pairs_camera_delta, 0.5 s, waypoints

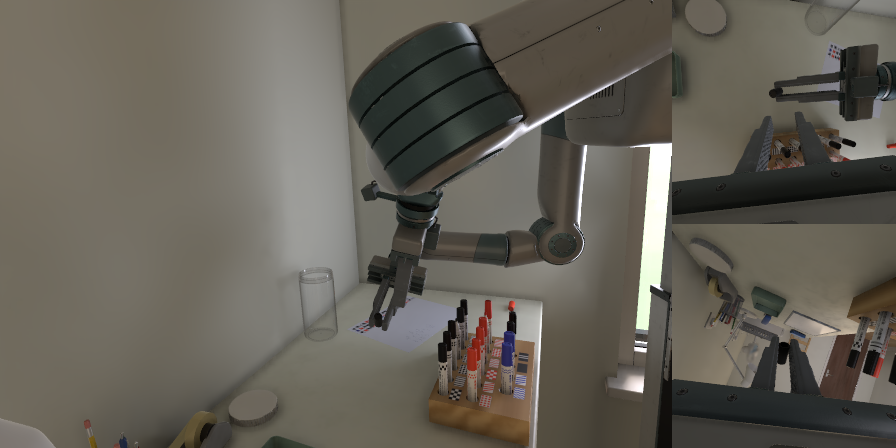R 89 199 836, -37 58 -73, 93 22 -29, 16. L 125 131 778, -4 84 55, 32 -51 80, 35. Base. Camera 530, -8 -98 -21

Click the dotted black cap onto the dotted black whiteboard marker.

R: position x=+8 y=-21 z=-3 rotation rx=-12.4 ry=-2.8 rz=+8.4 grip=-6 | L: position x=-29 y=+27 z=+33 rotation rx=+3.6 ry=+4.6 rz=+3.4 | base forward=+0 left=+0 turn_left=+0.0
